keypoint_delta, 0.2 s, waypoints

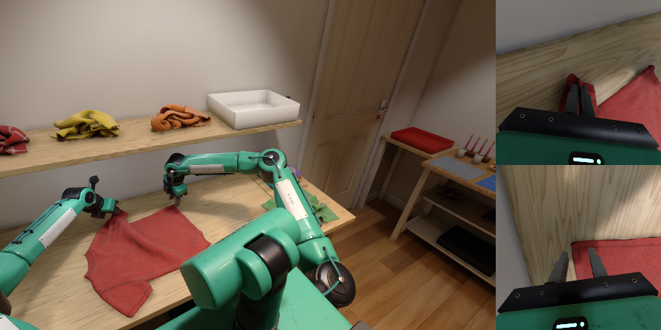R -275 700 855, -16 97 17, 69 23 -69, 37. L -497 714 780, 16 79 59, 99 -15 -7, 4. Base. Camera 757, 3 51 86, 100 -7 0

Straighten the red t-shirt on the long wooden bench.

R497501500504503498504501497 L500500500505500500496501501 B500500500
